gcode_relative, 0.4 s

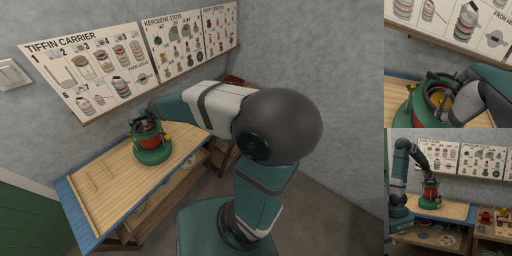R 485 318 287, -2 29 -96, 97 24 5, 18, tips 15 24 124, 15 69 125, 7 45 62. Base. Camera 18 161 773, 65 -10 -75, -15 -99 0

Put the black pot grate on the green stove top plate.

G91 G1 X0.7 Y-0.4 Z-0.8 A0.3 B-0.3 C-0.1 S2.4
